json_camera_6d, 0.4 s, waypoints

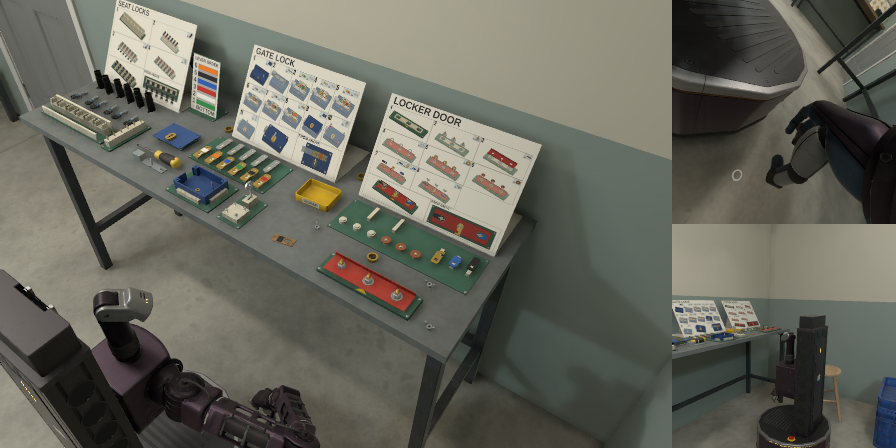R -225 588 1661, 0 73 68, -81 -41 43, 21, tips 14 16 91, 14 63 92, 5 37 62, -8 34 56, -18 33 50. Base. Camera 1803, 0 -73 -68
{"arm": {"position": [-0.225, 0.588, 1.661], "rotation": [-0.589, 0.551, -0.590, -0.808, -0.406, 0.427], "gripper": 0.021, "thumb": [0.014, 0.016, 0.091], "index": [0.014, 0.063, 0.092], "middle": [0.005, 0.037, 0.062], "ring": [-0.008, 0.034, 0.056], "little": [-0.018, 0.033, 0.050]}, "base": [0.000, 0.000, 0.000]}

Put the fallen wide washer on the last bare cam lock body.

{"arm": {"position": [-0.210, 0.680, 1.775], "rotation": [-0.589, 0.552, -0.590, -0.808, -0.406, 0.427], "gripper": 0.022, "thumb": [0.014, 0.016, 0.091], "index": [0.014, 0.063, 0.092], "middle": [0.005, 0.037, 0.062], "ring": [-0.008, 0.033, 0.056], "little": [-0.018, 0.033, 0.049]}, "base": [0.000, 0.000, 0.000]}
